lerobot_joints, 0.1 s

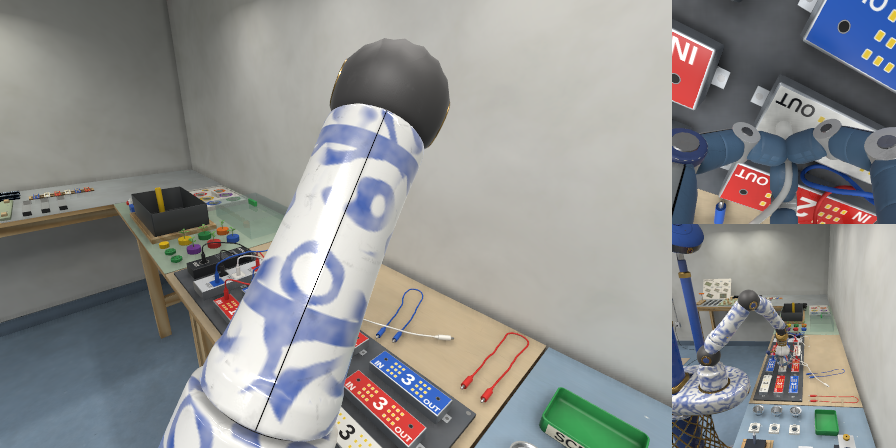R joints -9 35 37 113 -30 42 -24, 387 261 58, -1 1 -100, 4 100 1, 3, tips 0 -6 132, 8 5 132, -11 6 132. Torso joints 572. Base. Camera 46 -135 538, 62 69 -37, 75 -66 1
{"j1.pos": -8.9, "j2.pos": 35.3, "j3.pos": 36.6, "j4.pos": 113.3, "j5.pos": -30.4, "j6.pos": 41.6, "j7.pos": -23.7, "grip.pos": 2, "thumb_x.pos": 0.0, "thumb_y.pos": -5.9, "thumb_z.pos": 131.6, "index_x.pos": 7.8, "index_y.pos": 4.8, "index_z.pos": 132.1, "middle_x.pos": -11.1, "middle_y.pos": 6.3, "middle_z.pos": 132.0, "t1.pos": 571.5, "forward.pos": 0.0, "left.pos": 0.0, "turn_left.pos": 0.0}

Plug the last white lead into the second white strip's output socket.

{"j1.pos": -10.1, "j2.pos": 37.1, "j3.pos": 35.7, "j4.pos": 112.4, "j5.pos": -31.2, "j6.pos": 41.3, "j7.pos": -23.0, "grip.pos": 0, "thumb_x.pos": 0.0, "thumb_y.pos": -0.9, "thumb_z.pos": 127.6, "index_x.pos": -1.7, "index_y.pos": -0.7, "index_z.pos": 125.1, "middle_x.pos": -1.1, "middle_y.pos": 0.8, "middle_z.pos": 125.5, "t1.pos": 570.1, "forward.pos": 0.0, "left.pos": -0.1, "turn_left.pos": 0.0}
